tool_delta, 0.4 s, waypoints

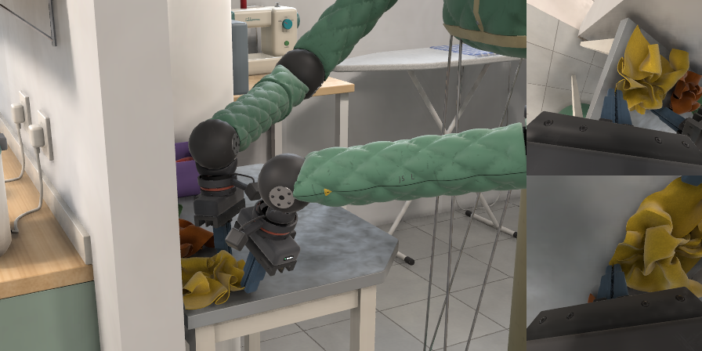R -79 545 1275, 6 100 -3, -41 0 -91, 2. L -30 533 1132, -29 91 29, -53 -41 74, 2. Base. Camera 560, 0 30 96, 100 2 0

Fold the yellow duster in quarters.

R500496493499502504498 L496502493501502493499 B500500500
